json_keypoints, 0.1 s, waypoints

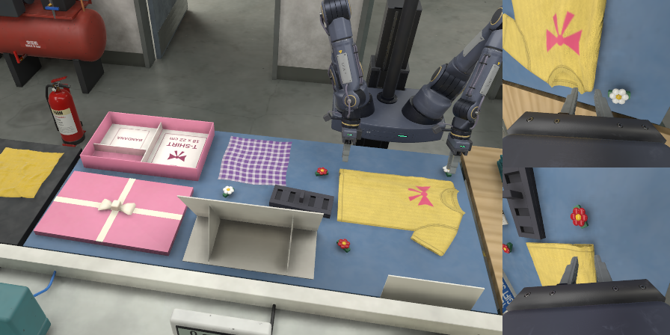R 399 -179 77, 35 0 -94, -94 1 -35, 30. L 401 206 77, 34 0 -94, -94 0 -34, 31. Base. Camera 1704 -332 1213, -72 -11 -69, -16 99 0
{"right": {"points": [357.8, -179.1, 189.2, 422.9, -179.5, 85.3, 375.7, -179.2, 67.9]}, "left": {"points": [359.5, 206.5, 190.1, 377.0, 206.5, 68.7, 424.5, 206.3, 86.1]}, "base": [0.0, 0.0, 0.000]}

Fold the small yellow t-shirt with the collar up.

{"right": {"points": [391.7, -177.9, 188.5, 458.6, -177.9, 85.4, 408.7, -177.5, 66.8]}, "left": {"points": [393.4, 205.9, 189.3, 410.4, 206.3, 67.6, 460.5, 206.2, 86.3]}, "base": [-0.1, 0.6, 0.001]}
